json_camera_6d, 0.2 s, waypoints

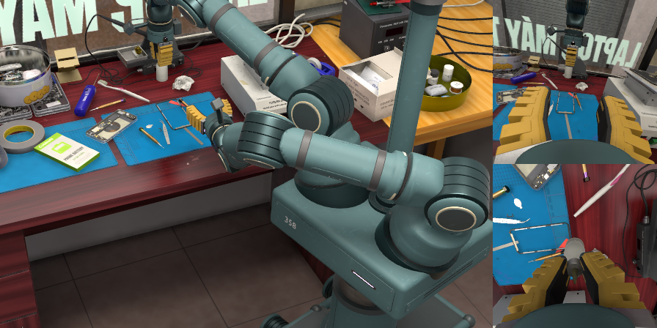R -232 -290 2246, -3 79 61, -45 -55 70, 13. L -96 -134 2004, -38 -58 72, 92 -21 32, 54. Camera 2053, 3 -79 -62
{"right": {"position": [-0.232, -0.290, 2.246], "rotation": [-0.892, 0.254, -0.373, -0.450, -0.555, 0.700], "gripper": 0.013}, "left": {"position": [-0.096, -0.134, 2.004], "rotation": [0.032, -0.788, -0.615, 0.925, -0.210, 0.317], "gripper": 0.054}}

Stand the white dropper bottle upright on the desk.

{"right": {"position": [-0.243, -0.273, 2.282], "rotation": [-0.861, 0.292, -0.415, -0.507, -0.544, 0.669], "gripper": 0.006}, "left": {"position": [-0.096, -0.134, 2.004], "rotation": [0.032, -0.787, -0.616, 0.924, -0.211, 0.318], "gripper": 0.053}}
